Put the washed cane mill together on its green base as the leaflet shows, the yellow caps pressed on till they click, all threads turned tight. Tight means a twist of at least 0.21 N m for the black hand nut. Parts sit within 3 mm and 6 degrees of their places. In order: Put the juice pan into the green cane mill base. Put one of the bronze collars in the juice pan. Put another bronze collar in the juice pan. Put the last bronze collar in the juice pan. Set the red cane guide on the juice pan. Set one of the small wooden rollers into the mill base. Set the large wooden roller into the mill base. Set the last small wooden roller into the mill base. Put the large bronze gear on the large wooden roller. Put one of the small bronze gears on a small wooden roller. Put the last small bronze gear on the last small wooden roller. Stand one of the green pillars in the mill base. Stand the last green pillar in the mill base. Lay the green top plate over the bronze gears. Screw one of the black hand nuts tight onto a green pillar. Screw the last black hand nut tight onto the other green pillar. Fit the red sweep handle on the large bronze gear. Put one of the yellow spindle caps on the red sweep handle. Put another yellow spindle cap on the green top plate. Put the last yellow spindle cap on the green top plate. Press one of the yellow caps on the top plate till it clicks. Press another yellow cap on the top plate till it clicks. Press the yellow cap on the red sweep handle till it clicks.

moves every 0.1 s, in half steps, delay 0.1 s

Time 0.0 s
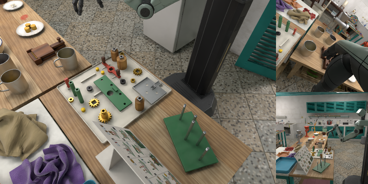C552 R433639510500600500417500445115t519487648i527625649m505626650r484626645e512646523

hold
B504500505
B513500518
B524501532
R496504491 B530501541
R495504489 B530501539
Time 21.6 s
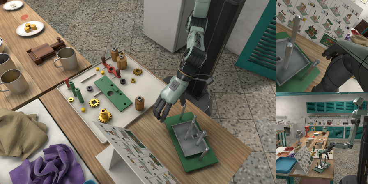C552 R539688370506599490420498440115t519487647i527625649m505625650r484626646e579647480

R500518500
hold
hold
hold
hold
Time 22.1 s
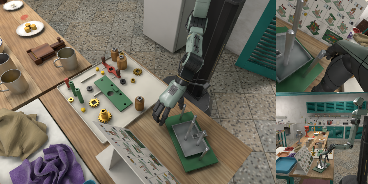C552 R539694370506599490420498439115t519487647i527626649m505625650r484626646e579647481

Ri498500500m500486501r500493501
Ri495500500m500454487r500460496
Ri493500499m501434459r501427467
Rm502445443r502434443
Ri497500500m502473454r501464440
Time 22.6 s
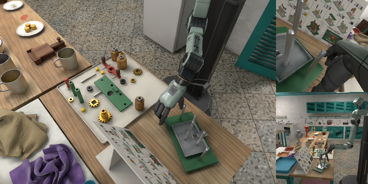C552 R539694370506599490420498440096t519487647i523625649m506579636r485584640e579647481

Rm501493478
Rm501499493r501501488
Rr501500496
hold
hold
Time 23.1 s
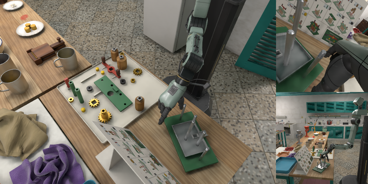C552 R539694370506599490420498440083t520487647i520625648m508553590r486549581e579647481

hold
hold
R488498529500488500500t500506501i500494501
R475498557499476498500t500509501i500491501
R468498577496470497500t500512501i500489501
R463496586495468496500t499511500i499490500
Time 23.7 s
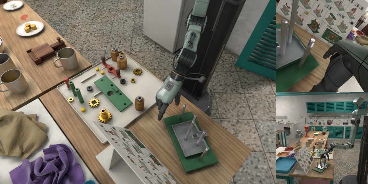C552 R535694378508599490428499430072t520494649i520617650m508553590r487548580e579648486

R461498587497466495500t499511500i499490500
R461498581498464496500t500511500i500489500
R458498580498464496500t500510497i500489495
R454498577500464496500t501510490i501489489
R447498572500462496500t502511484i502490485
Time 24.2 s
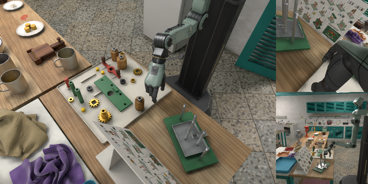C552 R525693401515598490455498411046t520512647i520599647m508553590r487548580e583649499

R441498569500460496500t502508485i502491486
R430498565502458495500t501506489i502491491
R416498563504452494500t501506495i502491496
R406498562504450494500i500498499
R407498556504452494500i500497500
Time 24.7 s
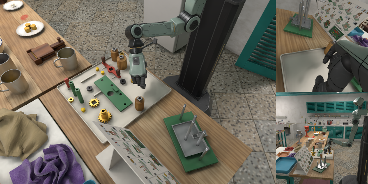C552 R506692420522598497494498400025t522524629i523584631m508553590r487548580e569648492

R419502548504458494500t500505499i500498500
R448516531504472495500t500501500
R476528515504488498500t500503500
R493522504503496501500t500500499i500498499
Rt501505498i501494498m500500497r500500498
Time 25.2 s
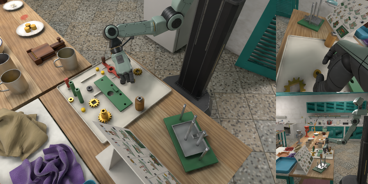C552 R491696430526596505520499402020t522528629i523582630m508553590r487548580e546640486

Rt500502500i500499500m500499500r500500501
Rt500502500i500498500m500500499r500500499
R502502499t500500501i500503501m500500501r500500501
R507514501
R513524503m500500501
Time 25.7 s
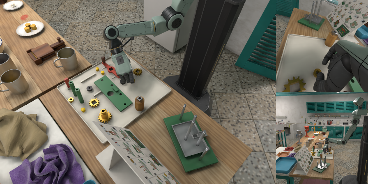C552 R491697430525597505520500402016t523531628i523580630m508553589r487548579e546640486

R510526502
R505524502t500502500i500498500
R503516501t500505500i500495500
R500510500
R499506498i500495500
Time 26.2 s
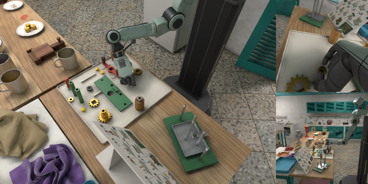C552 R493703430526597505520500402012t523534629i523578630m508552590r487548579e547641487

Ri501495500
Rt499500500
Rt500499499i500499499m500500499
Rt500503498i500497498m500500496r500500497
Rt501506497i501496497r500500496
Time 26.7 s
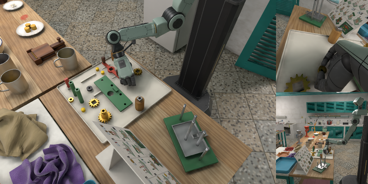C552 R493703430525597505520500402010t522535628i524574630m508552589r487548579e547641487

Rm500500496
R500494500t501507498i501493498m500500496r500500497
R503468496m500500496r500500497
R511444483m500500496r500500497
R536440448500502500500m500500496r500501497
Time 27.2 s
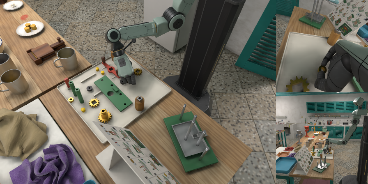C552 R493699429525597505520500402008t523536629i524574631m508553582r487548574e547641487

R559444414i501493497m500500496r500501497
R570448399500502500500
R569450397500504500500m500501497r500501497
R567448398499504498500
R568448400497504499500
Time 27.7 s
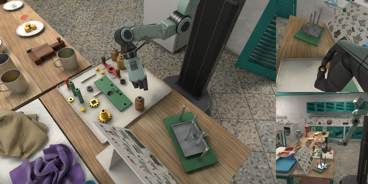C552 R510684405525597505518501402008t523536629i524574631m508553577r487550569e554643481

R568448400497504499500r500501498
R567448398
R567448398499504498500
R567448398
R567448398497504499500
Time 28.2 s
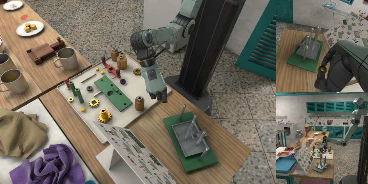C552 R529669377525597505515501401009t523536629i524574631m508554576r487551567e557640469

R567448398497504499500
R567448398497504499500
R568450400498504501500
R564458405498504501500
R553474419
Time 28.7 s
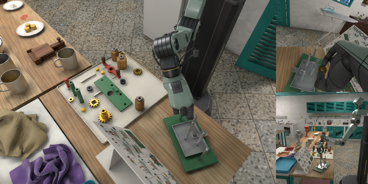C552 R548655350525597504512501401009t523536629i524574631m508554576r487551567e559633451

R530506453
R509530487
R496526502
hold
R498502501500502500500
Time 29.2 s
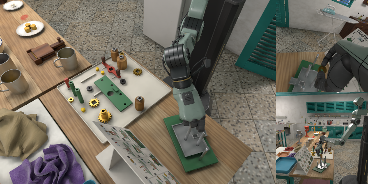C552 R553658341525597503511500401009t523536629i524574631m508554576r487551567e562629445

hold
hold
R498500501
R497502504
R497506504
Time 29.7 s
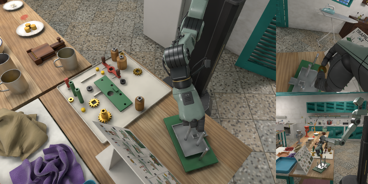C552 R553658341525597503510500401009t523536629i524574631m508554576r487551567e562630445

R499510503
R501510502
R500510500
R500508500
hold
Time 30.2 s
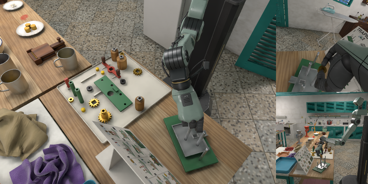C552 R553661342525597503510500401009t523536629i524574631m508554576r487551567e562630446

hold
R500502500
R498512501499500494500
R497524499500500487500
R496532500502500479500
R496536500502502474500
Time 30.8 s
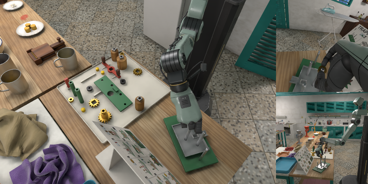C552 R553664342530595503510500401009t523536629i524574631m508554576r487551567e561630447

R498550501502502481500
R498562501
R500566500
R500566500
R501566502
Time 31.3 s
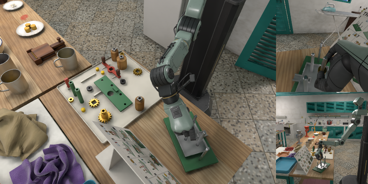C552 R553678342543590504510500400009t523536629i524574631m508554576r487551567e558629446

R501566502
R500564500
R500556500
R500540500
R500524500
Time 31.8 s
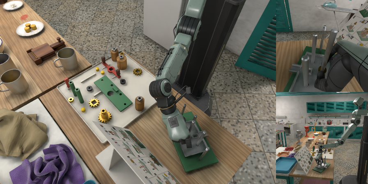C552 R553696342542590504510500400009t523536629i524574631m508554576r487551567e558628445

R498510501
hold
hold
hold
Rt500504499i501496498
R500498500t500501500i500499500
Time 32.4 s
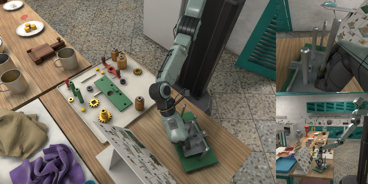C552 R553699342542591504510500400009t523536629i524574631m508554576r487551567e557628444

Rt500499500i500501500
R500496500
R500476500t500498500i500502500
R500452500t500497500i500504500m500499505r500498505
R500434500t500499500m500498508r500497507
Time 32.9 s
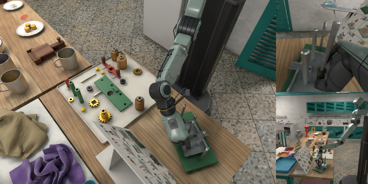C552 R553697342542591504510500400010t523535629i524575631m508554576r487551567e558628445

R500428500m500498509r500497508
R502428499t499501500m500500507r500499507
R502428499m500501505r500500505
R500426500m500501504r500501504
R499424503t500499500i499502500
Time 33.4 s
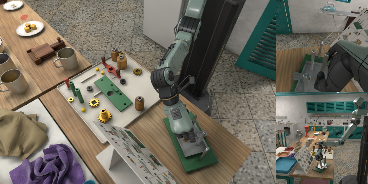C552 R553678342542591504509500400012t522534629i524578631m508552587r487548577e559630447

R496424506500500500500t500497500i499503500
R492428515500504500500
R475456549502516499500
R459486582502526499500
R449500602501532497500
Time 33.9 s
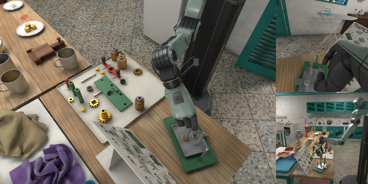C552 R550659347541591501503500400016t522532629i523581631m508552589r487549580e559632450

R443502612499536498500
R441506618502538499500
R441506618502538499500
R441506618502538499500
R439508619502538499500
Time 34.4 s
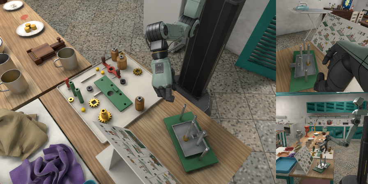C552 R535659376540591486469499405016t522532629i523581631m508552589r487549580e565644476

R439510619502538499500
R439514619502538499500
R441518618503538501500
R441520618503538501500
R441524618503538501500
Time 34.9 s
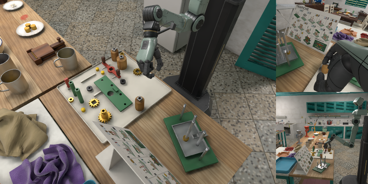C552 R519662408533590473437499422016t522532629i523581631m508552589r487549580e578649496

R441528618503538501500
R443530617502538499500
R442532615502538499500
R441536613503538501500
R443540612503538501500
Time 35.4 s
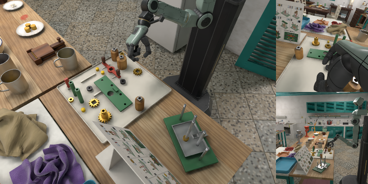C552 R502668439522590462414500449016t522532629i523581631m508552589r487549580e591649503

R443542612503538501500
R443544612503538501500
R445544611503538501500
R446542613503538501500
R448548605503536501500
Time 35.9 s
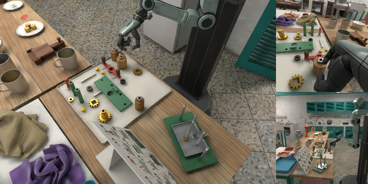C552 R486679470508590457402500482016t522532629i523581631m508552589r487549580e595649500

R455564588503530501500
R468568561503522501500
R486558530
R497540508
R501520502
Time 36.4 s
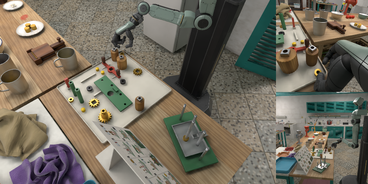C552 R476694489498590457400501505016t522532629i523581631m508552589r487549580e592649499

hold
hold
hold
R491514487
R483530475
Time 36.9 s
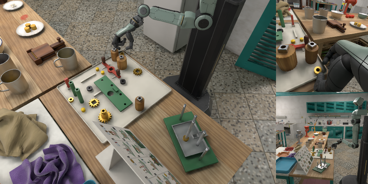C552 R476697489498590457400500505016t522532629i523581631m508552589r487549580e592649499

R488532481
R496524493
R500512500
hold
hold
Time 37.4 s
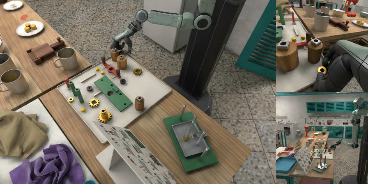C552 R474702486498590457400500505016t523532628i523581631m508552589r487549580e590649500

Rt499501501i500498500
Rt499504501i501495500
Ri501495500
Rt499504500i501495499
Ri501495500
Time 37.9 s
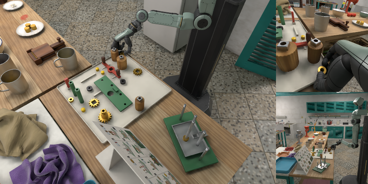C552 R474702486498590457400500505011t523534629i524577631m508552589r487549580e590649500

Rt499502500i500495500
Rt499498500i499500500
Rt499501499i500498498m500500499r500500499
Rt500504499i501496497m500499496r500500496
Rt500507498i502492497
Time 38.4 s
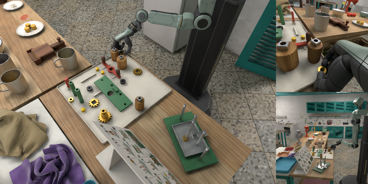C552 R474702486498590457400500505009t523535628i524574630m508552589r487549579e590649500

Ri501492497m500500496r500500496
Rm500500496r500500497
Rt499507498m500500496r500500497
Rm500500496r500500497
Rm500500496r500501497
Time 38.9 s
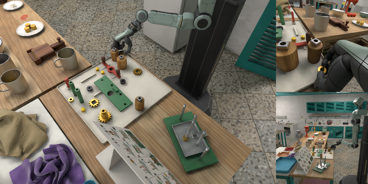C552 R474702486498590457400500505008t523536629i524574631m508552582r487549573e590649500

R502500499
R502478499t500507497m500500497r500501497
R502452499
R501426502m500501498r500501497
R504414494t500506497i501493497m500501498
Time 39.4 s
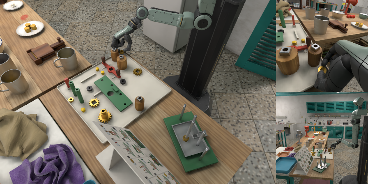C552 R474695486498591458400500506008t523536629i524573631m508552578r487550569e591649500

R519426459500504500500t500507497m500502498r500502499
R535446419500508500500
R542464407500508500500
R541478414500506500500i501492496
R538488420497506499500
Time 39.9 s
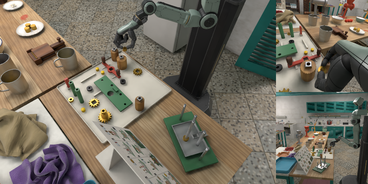C552 R481679470495591459401499511009t522536629i524573631m508554576r487552568e597648501

R534488422497506499500
R534488422498506501500
R534488422498506501500
R537490423499506498500
R537488423499506498500
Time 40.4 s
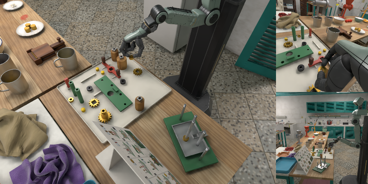C552 R491676448492591459402499518009t522536629i524573631m508554575r487552568e601648508

R537488423497504499500
R539488422497504499500
R542488420500506500500
R545486416500508500500t501507496
R548486415499508498500
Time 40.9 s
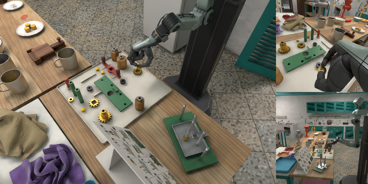C552 R502673426489591459403499524009t522536629i524573631m508554575r487552568e593648510

R554486412499506498500
R559484409499506498500
R565484404499508498500
R573482397501510497500
R579480395501510497500
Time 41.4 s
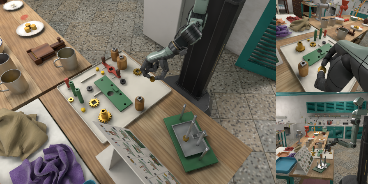C552 R518668401485590460405499532009t523536629i524574631m508554575r487552568e583649497

R583480395499510498500
R586480395499510498500
R588480399501510497500
R589480401501510497500
R589482401499510498500
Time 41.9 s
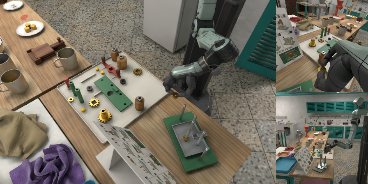C552 R542663373481590462410499543009t523536629i524574631m508554575r487552568e583644469

R584488405499508498500
R571498419501508497500
R540520455
R512534487499500498500t501507496i501493497
R496526502
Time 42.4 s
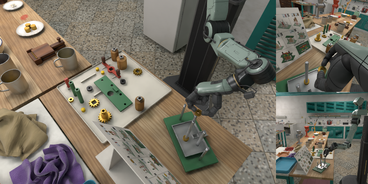C552 R559664353478591464413499549009t523536629i524574631m508554575r487552568e591633445

hold
Rt501505498i501495498
Rt500503498i500496498m500500501
R501502502i501496498m500499502r500499501
R499504503
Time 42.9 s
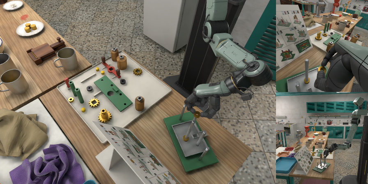C552 R559666353479591463413500549009t523536628i524574632m508554576r487552568e591633447

R497506504m500499502r500499502
R497510504
R499510503
R500510500
R500508500
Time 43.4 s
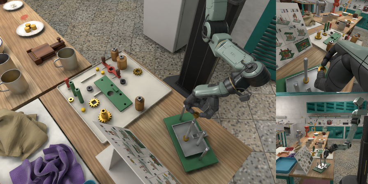C552 R559668354479591463413500549008t523536628i524574632m508553578r487551570e590634448

R500506500
hold
hold
R500500500502500499500
R500512500507500496500
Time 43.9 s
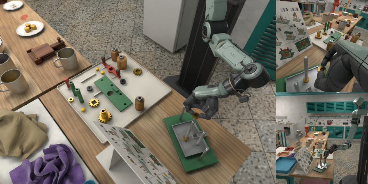C552 R559670354479591463413500549008t523536628i524574632m508553578r487551570e590634448

R499528498511500495500
R499546498510500493500
R498560501506500495500t500503499
R498566501
R500570500i500495497m500501499r500500499
